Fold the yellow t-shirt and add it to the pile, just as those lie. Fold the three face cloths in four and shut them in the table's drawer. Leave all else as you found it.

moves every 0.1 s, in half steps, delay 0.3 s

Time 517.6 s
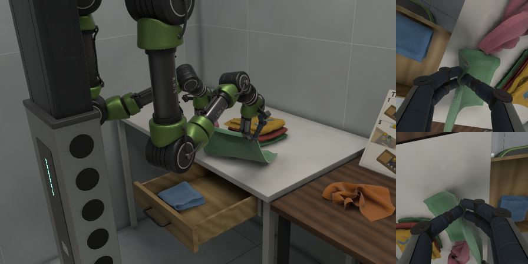C523 R542638564505599512419511442000t500494642i512507644m488509645e478610479 L502641603511599507553488584000t500507643i512492646m488491646e404610566

R503426480498510503500 L511420486496508502500
R499426479498510503500 L510420485496506502500
R496428476498510503500 L508422486496506502500
R493432477498508503500 L507426485498506503500
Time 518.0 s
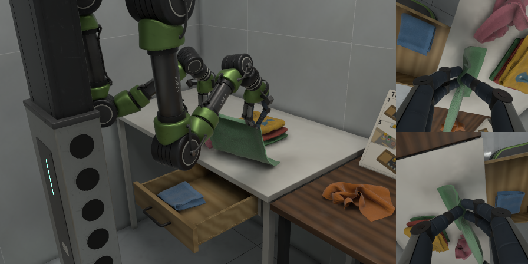C523 R544625561504599511415509448000t500494642i512507644m488509645e482610483 L506627601511599504557491582000t500507643i512492646m488491646e413610568

R493438477498508503500 L507432485498506503500
R493446479498506503500 L505438487
R494452482499506502500 L503448490496504502500
R494462485499504502500 L500458490
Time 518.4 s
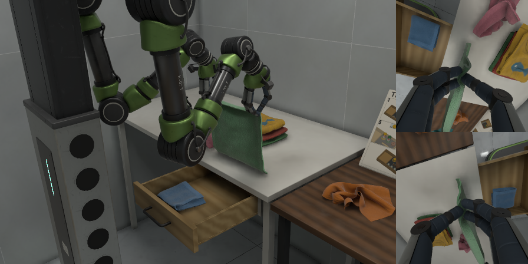C523 R544612557503600510412507453000t500494642i512507644m488509645e485610488 L508613599510600501560493580000t500507643i512492646m488491646e422610570

R494472488 L501468493
R495482493499502502500 L499482494500502500500
hold
hold
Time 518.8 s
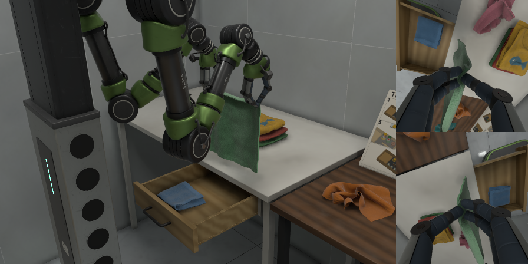C523 R543604554502600509411506456000t500494642i512507644m488509645e488609492 L509604597509600499562495578000t500507643i512492646m488491646e430608571

R498500499 L497498500
hold
hold
hold
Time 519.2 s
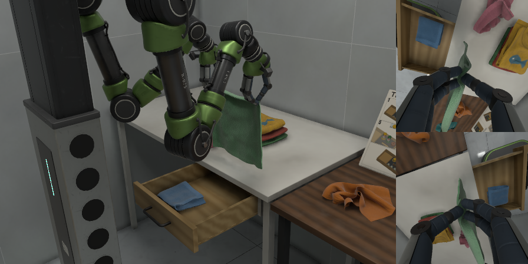C523 R543602554501600508410505456000t500494642i512507644m488509645e489609493 L509603596509600499563495578000t500507643i512492646m488491646e432608571

hold
hold
hold
hold
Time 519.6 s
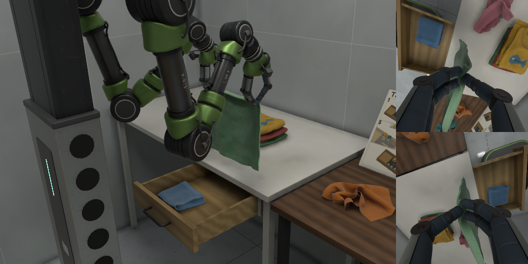C523 R543603554501600508410505456000t500494642i512507644m488509645e489609493 L509603596509600499563495578000t500507643i512492646m488491646e432608571

hold
hold
hold
hold
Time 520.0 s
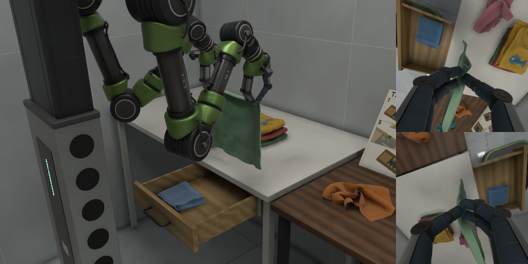C523 R543603554501600508410505456000t500494642i512507644m488509645e489609493 L509603596509600499563495578000t500507643i512492646m488491646e432608571

hold
hold
hold
hold
